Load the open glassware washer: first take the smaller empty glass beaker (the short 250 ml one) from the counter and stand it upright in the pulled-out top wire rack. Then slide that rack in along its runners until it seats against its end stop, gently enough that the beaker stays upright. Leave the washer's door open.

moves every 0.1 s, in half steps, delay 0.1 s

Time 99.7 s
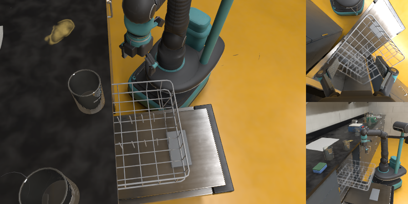C562 R500661370500600500579500439096e536632455

hold
R502500500502498500500
R504498499503494503500
R507496498507486506500
R511494498510476511500
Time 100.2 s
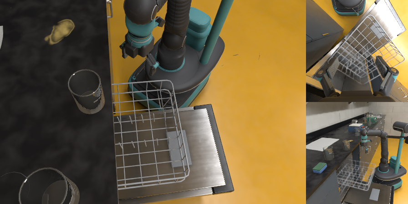C562 R501661370498600503583504444096e536633454

R513494497513472513500
R514492495515470514500
R510490492515468514500
R508488492515468514500
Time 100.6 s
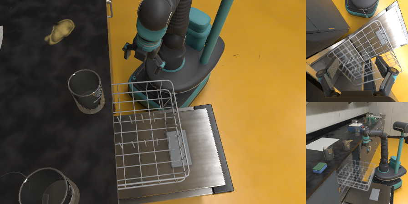C562 R503659369486598511592517465096e537633450

R506488491515468514500
R502486490515468514500
R501484488517468516500
R501484486517468516500
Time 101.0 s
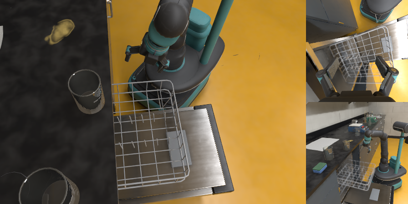C562 R504656367471594518595531491096e538634446

R499482485517468514500
R495480485517468514500
R494480482517470516500
R494478482517470516500
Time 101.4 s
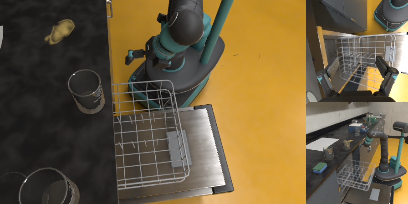C562 R503652363456588520590541518096e539635441

R493480480517468514500
R491476479517470514500
R491476477519470515500
R490476475519470517500
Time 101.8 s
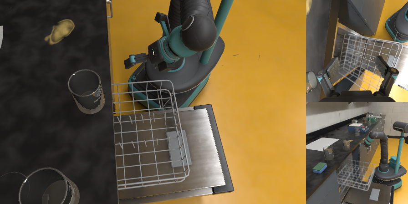C562 R502647358443579520578545544096e540637436

R488472474519470517500
R486472472519470515500
R486472472521470515500
R486470472521470515500
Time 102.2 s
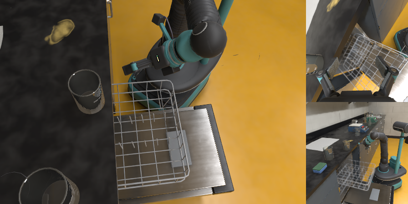C562 R499641353430569517560545566096e541638432

R485472470521470515500
R483470469521472515500
R485468470521472515500
R485468468521472513500
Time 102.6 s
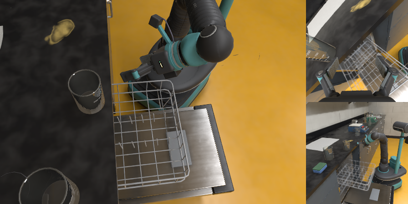C562 R496634346420559511539538584096e542640427

R483468467521472513500
R483468467523472516500
R484466465523472516500
R486464466521472515500
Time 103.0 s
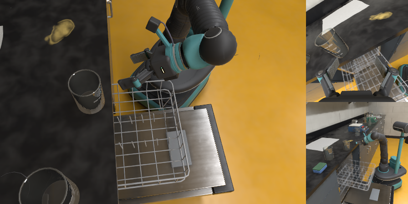C562 R492627338413549502517525595096e542642423

R486464466521472515500
R486464466522472518500
R486464466521472517500
R489464469519474515500
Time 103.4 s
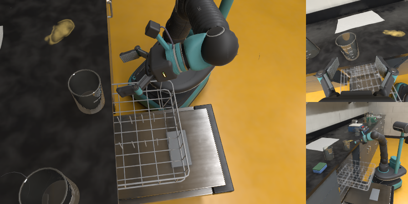C562 R489619331409539491494509599096e542643420

R492472473516480512500
R494482482510486509500
R498490491505492505500
R499494498
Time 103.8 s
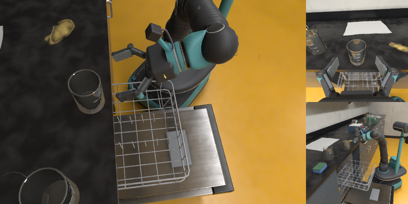C562 R488615327408535484483500598096e542644419

hold
hold
hold
R490504500
R478510497
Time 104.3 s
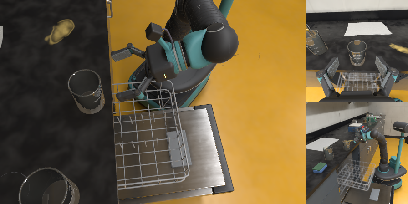C562 R487615326408534484482500598096e542644419

R460516495
R448520492
R445522491
R450520492
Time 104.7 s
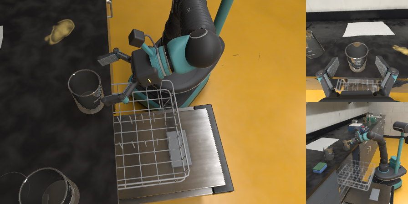C562 R477619325408534484483500598096e538644419

R460516495
R470512495
R476508496
R480506497
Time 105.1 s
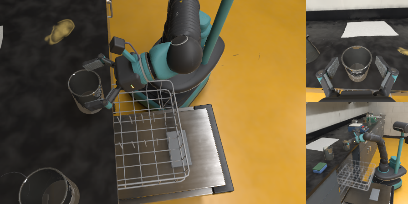C562 R470622323408534484483500598096e535644419

hold
hold
hold
R500500500500500500467
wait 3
